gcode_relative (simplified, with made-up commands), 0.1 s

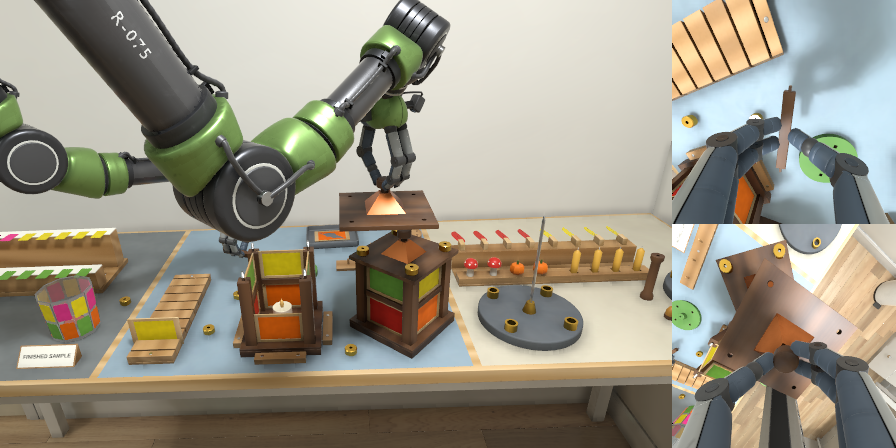R 585 -206 360, -1 -5 -100, -20 -98 6, 16, tips 0 -17 145, 12 16 146, -12 17 146. L 577 209 99, -8 -2 -100, 96 26 -8, 6, tips 0 13 144, 12 -11 146, -12 -11 146. Base. Camera -33 -633 624, 69 60 -42, 64 -77 -4

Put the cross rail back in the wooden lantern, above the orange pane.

T1 G91 G1 X0.0 Y0.0 Z0.0 A0.0 B0.0 C0.0 S1.4
T2 G91 G1 X-6.2 Y-13.8 Z17.9 A-0.2 B-0.1 C1.5 S0.0
